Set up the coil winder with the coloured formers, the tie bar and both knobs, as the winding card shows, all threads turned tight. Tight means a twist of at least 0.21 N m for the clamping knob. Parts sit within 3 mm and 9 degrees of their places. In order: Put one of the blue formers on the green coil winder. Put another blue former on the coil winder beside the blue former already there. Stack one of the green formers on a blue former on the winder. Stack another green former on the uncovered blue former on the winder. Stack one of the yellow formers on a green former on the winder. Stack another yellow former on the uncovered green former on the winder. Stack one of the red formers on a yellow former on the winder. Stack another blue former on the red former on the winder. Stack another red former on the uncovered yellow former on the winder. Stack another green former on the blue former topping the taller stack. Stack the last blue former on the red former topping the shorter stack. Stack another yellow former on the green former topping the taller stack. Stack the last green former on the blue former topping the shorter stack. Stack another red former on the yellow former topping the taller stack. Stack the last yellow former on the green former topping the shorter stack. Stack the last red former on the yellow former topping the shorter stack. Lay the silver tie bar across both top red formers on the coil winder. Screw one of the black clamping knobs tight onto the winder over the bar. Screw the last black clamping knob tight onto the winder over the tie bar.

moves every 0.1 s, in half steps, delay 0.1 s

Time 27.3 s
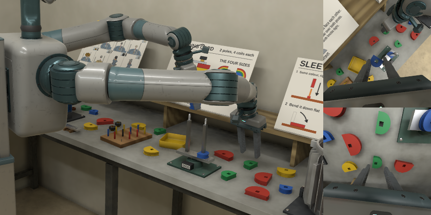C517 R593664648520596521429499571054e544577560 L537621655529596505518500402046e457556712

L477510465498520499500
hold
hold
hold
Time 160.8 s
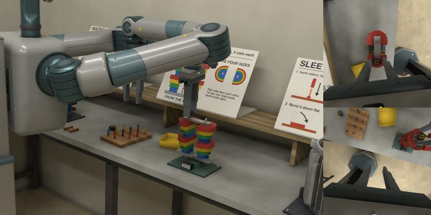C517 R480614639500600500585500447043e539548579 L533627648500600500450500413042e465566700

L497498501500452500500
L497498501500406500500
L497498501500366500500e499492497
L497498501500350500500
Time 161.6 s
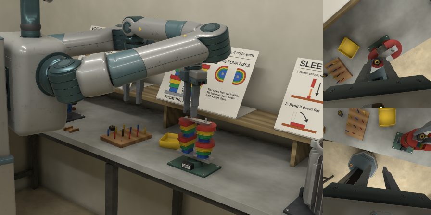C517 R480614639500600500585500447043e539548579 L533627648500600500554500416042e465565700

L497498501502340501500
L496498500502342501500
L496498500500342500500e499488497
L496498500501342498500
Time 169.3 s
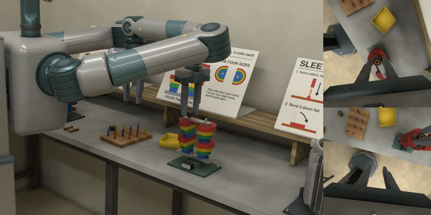C517 R480614639500600500585500447043e539548579 L533627649500600500579500562042e464561699

L497498501501340498500
L497496501500340500500e499486494
L496496500500340500500
L497498501500340500500
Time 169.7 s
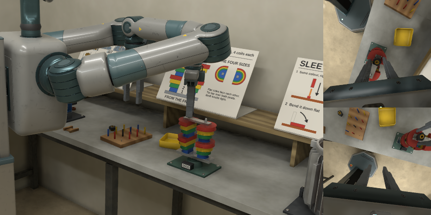C517 R480614639500600500585500447043e539548579 L533627649500600500505500600042e464559699

L496498500500340500500e500484493
L497498501500342500500
L497496501500342500500e499478490
L496498500500348500500
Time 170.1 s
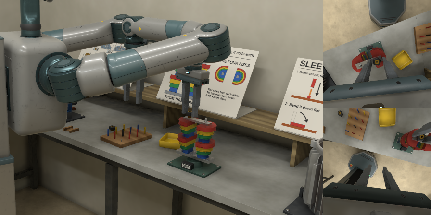C517 R480614639500600500585500447043e539548579 L533627649500600500428500570042e464556698

L497498501501388498500
L497498501501434498460
L497498501500472500460
L496498500500490500470
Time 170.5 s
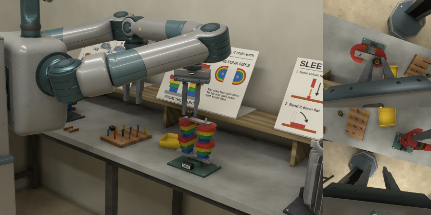C517 R480614639500600500585500447043e539548579 L533627649500600500402500519030e463553698

hold
hold
hold
hold
L496498500500548500500
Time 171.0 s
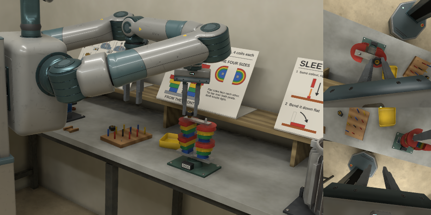C517 R480614639500600500585500447043e539548579 L533627649500600500401500517030e463553698

L496498500500594500500e503516502
L496498500500634500500
L494498501500652500500
L494498501500658500500e505524503
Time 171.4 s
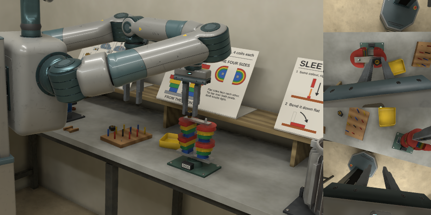C517 R480614639500600500585500447043e539548579 L533627648500600500419500559030e463554698

L494498501499660502500
L494498501500660500500
L494498501500658500500e503520502
L494498501500658500500
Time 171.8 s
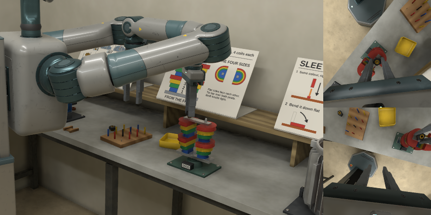C517 R480614639500600500585500447043e539548579 L533627648500600500491500600030e464558699

L494498501500660500500
L494498501500660500500e507520497
L494498501502660501500
L496498502502660501500
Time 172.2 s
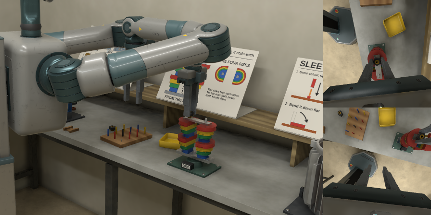C517 R480614639500600500585500447043e539548579 L533627648500600500568500573030e464561700

L496498502502660501500e502516497
L496498502500660500500
L496498502500660500500
L496498502500658500500e501510498
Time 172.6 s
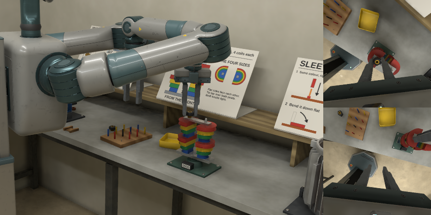C517 R480614639500600500585500447043e539548579 L533627648500600500600500497030e464563700

L496498502500658500500
L496498502500658500500
L496498502500660500500
L496498502500660500500e501508498
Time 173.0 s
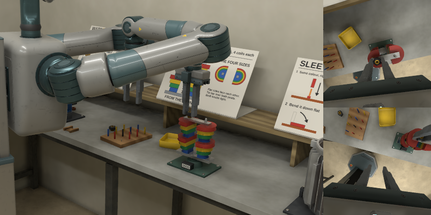C517 R480614639500600500585500447043e539548579 L533627648500600500564500423030e465564700

L496498502500660500500
L496498502500660500500
L496498502500652500500
L496498502500612500500
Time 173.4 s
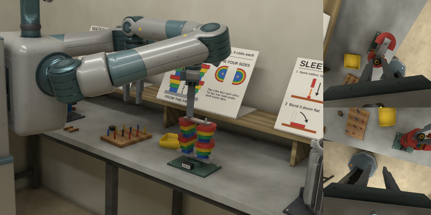C517 R480614639500600500585500447043e539548579 L533627648500600500484500401030e465566700

L497498501500566500512
hold
L497498501
hold
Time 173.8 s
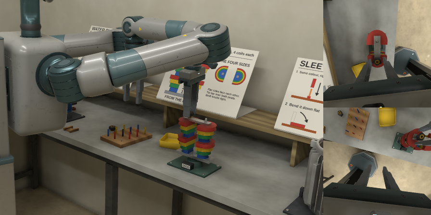C517 R480614639500600500585500447043e539548579 L533627649500600500449500414042e465567700

hold
hold
hold
L497498501500454500500e498494499
L497498501500406500500
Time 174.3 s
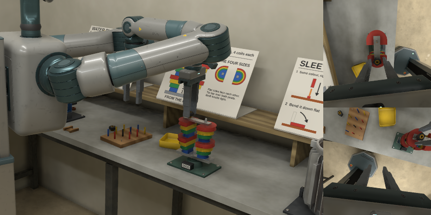C517 R480614639500600500585500447043e539548579 L533627649500600500448500414042e465567700

L497498501501364498500
L497498501501348498500e498490499
L496498500501342498500
L496496502500340500500
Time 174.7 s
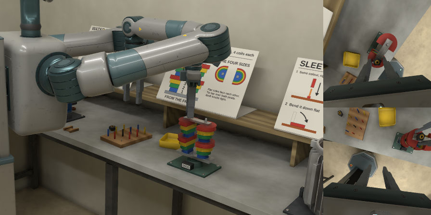C517 R480614639500600500585500447043e539548579 L533627649500600500513500401042e465566700

L496496500500340500500e499492497
L497498501500340500500
L497498501500340500500
L497498501500340500500e499492497
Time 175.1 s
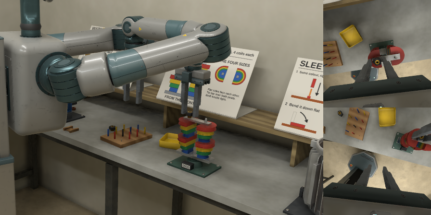C517 R480614639500600500585500447043e539548579 L533627649500600500583500444042e465564700

L496498500500338500500
L496498500500338500500
L496498500501338498500e501486494
L497498501501340498500
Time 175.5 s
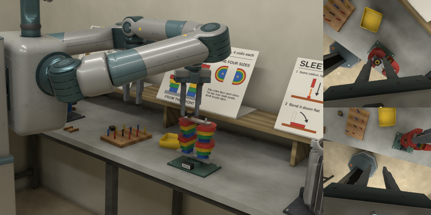C517 R480614639500600500585500447043e539548579 L532627648500600500596500526042e464563700

L497496501500340500500
L496498500500340500500e499486494
L497498501500340500500
L497498501500340500500
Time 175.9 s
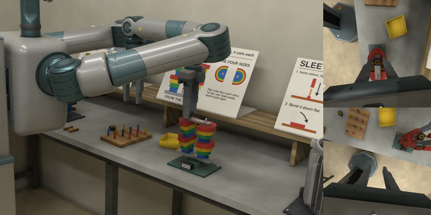C517 R480614639500600500585500447043e539548579 L532627648500600500544500590042e464561700

L497496501500340500500e500486493
L497496501500338500500
L497498501500338500500e497480493
L496498500498338499500
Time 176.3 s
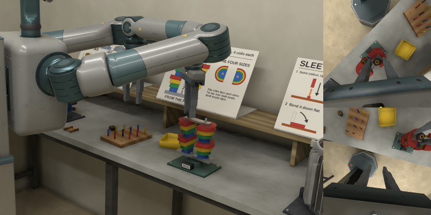C517 R480614639500600500585500447043e539548579 L533627649500600500461499592042e464558699

L497498501501340498500
L497498501500348500500e498482492
L497498501500388500500
L497496501500434500460
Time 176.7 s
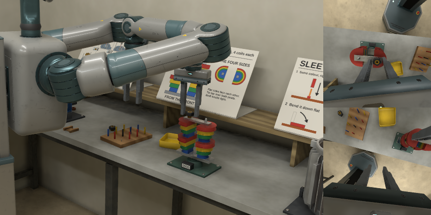C517 R480614639500600500585500447043e539548579 L533627649500600500405500533042e463555698

L497496501500472500460
L496498500500490500470
hold
hold
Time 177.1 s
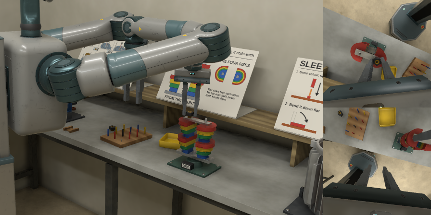C517 R480614639500600500585500447043e539548579 L533627649500600500401500513030e463553697

hold
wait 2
L496498500500548500500
L496498500500594500500
L496498500500636500500e505526503
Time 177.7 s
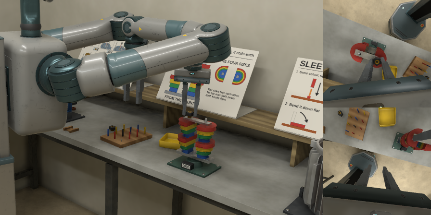C517 R480614639500600500585500447043e539548579 L533627649500600500403500523030e463553698

L496498500500652500500
L496498500500660500500e503522502
L494498501500662500500
L494498501500662500500
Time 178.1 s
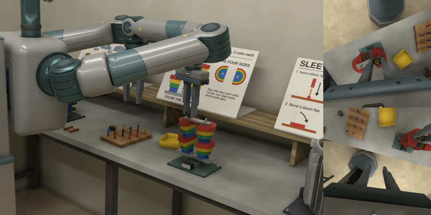C517 R480614639500600500585500447043e539548579 L533627648500600500447500585030e464557699

L494498501500662500500e502520504
L494498501500662500500
L494498501500662500500
L494498501500662500500e506520499
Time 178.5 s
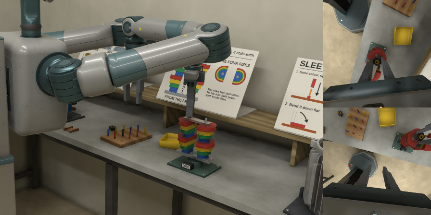C517 R480614639500600500585500447043e539548579 L533627648500600500530500596030e464559699

L494498501500662500500
L494498501500662500500
L496498502500662500500e504516498
L496498502500662500500
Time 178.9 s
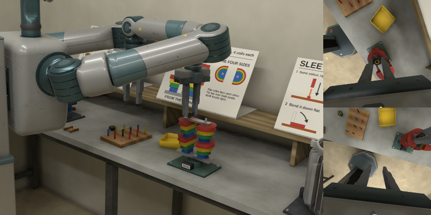C517 R480614639500600500585500447043e539548579 L533627648500600500591500541030e464562700

L495498504500662500500
L496498502500660500500e501510498
L496498502500660500500
L496498502500660500500
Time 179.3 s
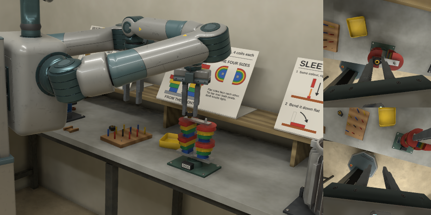C517 R480614639500600500585500447043e539548579 L533627648500600500591500458030e465564700

L496498502500662500500
L496498502500662500500e501510498
L496498502500662500500
L496498502500660500500
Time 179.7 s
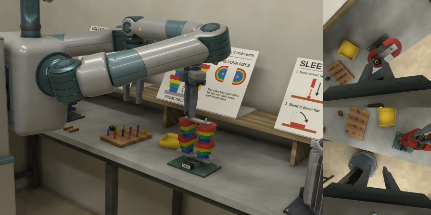C517 R480614639500600500585500447043e539548579 L532627648500600500527500404030e465566700

L496498502500652500500
L497498501500612500500
L497498501500568500512
hold
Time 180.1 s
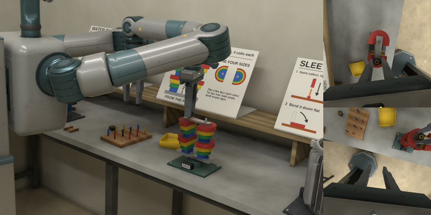C517 R480614639500600500585500447043e539548579 L532628648500600500455500411030e465567700

hold
hold
hold
hold
L497498501500452500500e498494499
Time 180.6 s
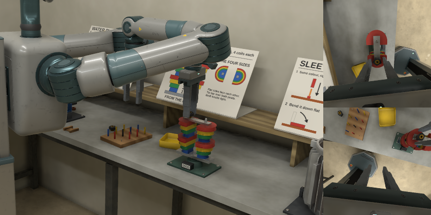C517 R480614639500600500585500447043e539548579 L533628649500600500448500415042e465568700

L497498501500406500500
L497498501501366498500
L496498502501348498500e501492498
L496498502501344498500
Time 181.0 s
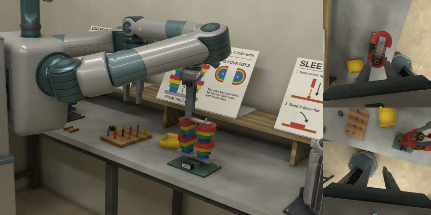C517 R480614639500600500585500447043e539548579 L533628648500600500482500402042e465567700

L496498502500342500500
L497498501500342500500e500494496
L497498498500340500500
L497496498500340500500e501488494
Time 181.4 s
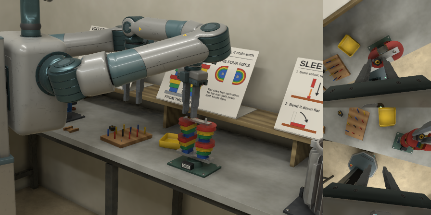C517 R480614639500600500585500447043e539548579 L533628649500600500560500420042e465566700

L496496500500340500500
L496498502500340500500e499488497
L496498502500340500500
L497498501501340498500
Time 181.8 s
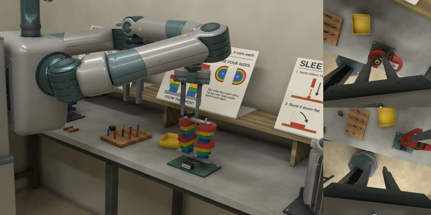C517 R480614639500600500585500447043e539548579 L532628648500600500600500493042e465564700

L497496501501342498500e500488496
L497498501500342500500
L496498500500342500500e499484494
L496498500500340500500
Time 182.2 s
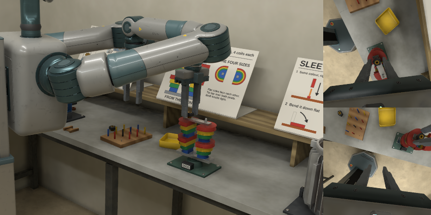C517 R480614639500600500585500447043e539548579 L533628649500600500571500570042e464561700

L497498501500340500500
L497496501500340500500e500484493
L497498501500340500500
L497498501500342500500
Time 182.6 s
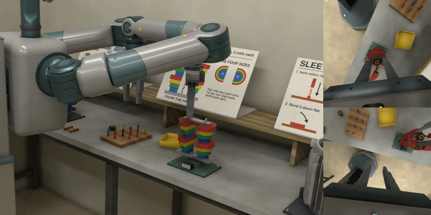C517 R480614639500600500585500447043e539548579 L533628649500600500495500600042e464559699

L496498500500342500500e499486494
L497496501501342498500
L497496501501348498500e498478492
L498498499498388499500
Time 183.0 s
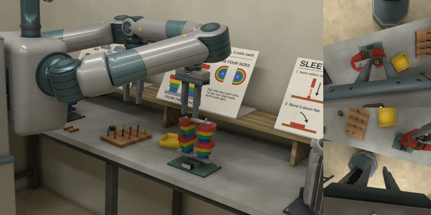C517 R480614639500600500585500447043e539548579 L533628649500600500422499562042e464556698

L497498501498434499460
L497498501498472499460
L497498501500490500463
hold
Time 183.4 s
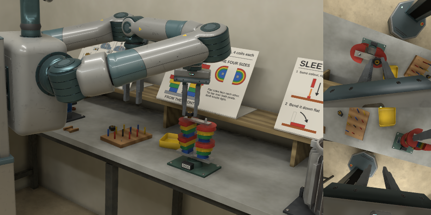C517 R480614639500600500585500447043e539548579 L533628648500600500402500519030e463554698

hold
hold
L496498502500544500500
L496498502500588500500
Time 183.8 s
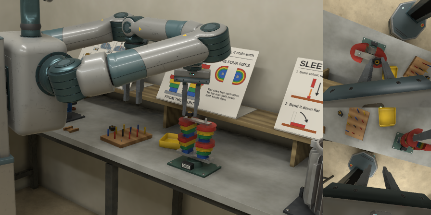C517 R480614639500600500585500447043e539548579 L533628648500600500402500518030e463554698

L496498502500628500500e503520502
L494498501500642500500
L494498501500648500500
L494498501500650500500e504520500
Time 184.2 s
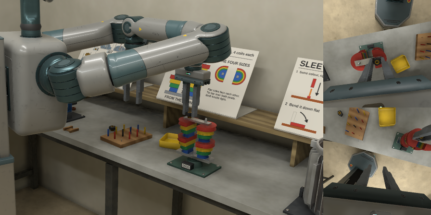C517 R480614639500600500585500447043e539548579 L533628648500600500431500572030e464556699

L494498501500650500500
L494498501500650500500
L494498501500650500500e506520499
L494498501500650500500
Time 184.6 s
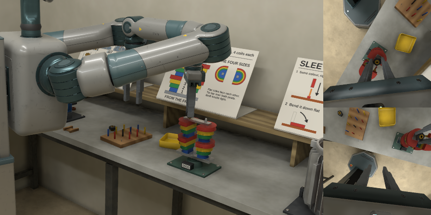C517 R480614639500600500585500447043e539548579 L533628648500600500503500600030e464559699

L494498501500650500500
L496498502500650500500e504516498
L496498502500652500500
L496498502500652500500
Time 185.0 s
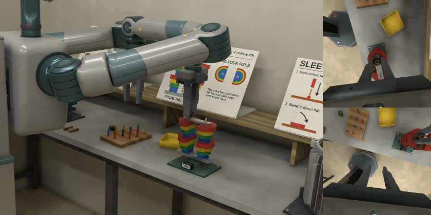C517 R480614639500600500585500447043e539548579 L533628648500600500574500567030e464562700

L496498502500652500500e505514496
L496498502500652500500
L496498502500654500500
L496498500500646500500e501510498
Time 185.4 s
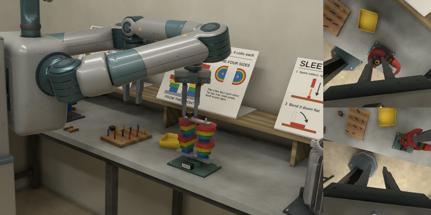C517 R480614639500600500585500447043e539548579 L533628649500600500600500495032e464563700

L496498500500610500500
L494498499
L494498499500530500500
hold
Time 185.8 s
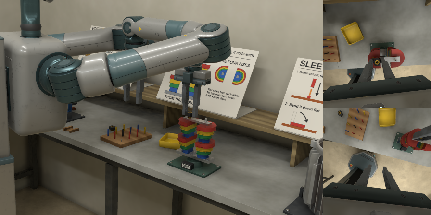C517 R480614639500600500585500447043e539548579 L533628649500600500583500444031e465564700

hold
hold
L494498501500502500511
hold
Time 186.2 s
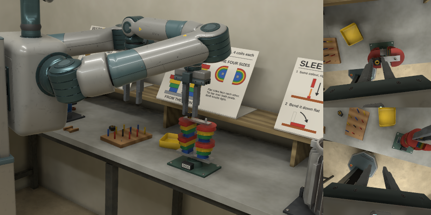C517 R480614639500600500585500447043e539548579 L533628649500600500581500441031e465564700

hold
hold
L498494499
L497476501
L492452505
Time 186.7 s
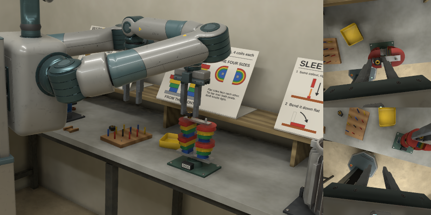C517 R480614639500600500585500447043e539548579 L532628649500600500581500441042e464564700

L479430527
L460422553500500500500
L436436588e451466590
R495500504 L416458617e433476621
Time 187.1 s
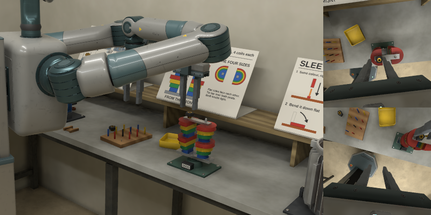C517 R480614639500600500585500447043e539548579 L531619651500600500581500441042e463560703

R492508521 L404478633
R486520541 L397488641
R477534571 L396494642
R470546594 L394494644e394510625
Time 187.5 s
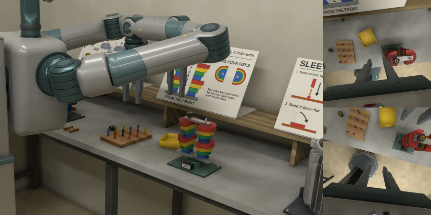C517 R479615641500600500585500447043e539549582 L518614670501600500581499441042e451557723

R463556616 L394494644e387510618
R461564628 L394494644e381506610
R458568636 L394494644e377508600
R457570638 L393494643e372510593
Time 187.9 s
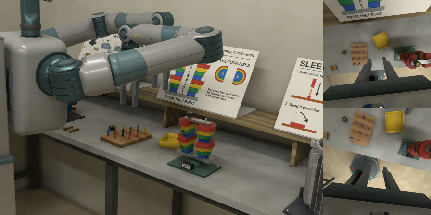C517 R475623657500600500585500447043e536553599 L502613692501600500581499441042e434558742

R458570641 L394494641e371512583
R459568639 L396492642e369516574
R459570639 L397494641e371516564
R460570637 L397492641e369514556
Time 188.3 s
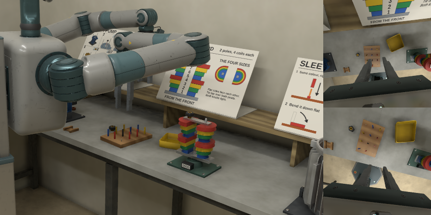C517 R468634679500600499585500447043e528561620 L486613715501600500581499441042e413560756

R459570639 L398492639
R460568640 L397492641
R460568640 L398492639
R461568636 L399494637
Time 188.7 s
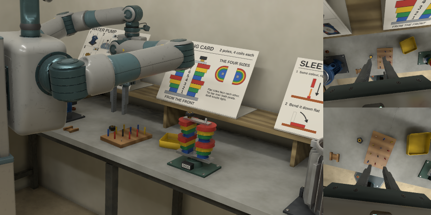C517 R462645700500600499585500447043e517569637 L470612737501600500581499441042e392562765

R462566630 L403494630e391512517
R465562617 L411496621
R471554600 L424498604
R479550579 L437504583
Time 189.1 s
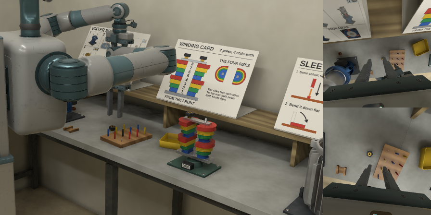C517 R456656721500600499585500447043e502577651 L455611758501600499581499441042e373564768

R487542555 L454512559
R492532535 L470514538
R496520518 L483512520
hold
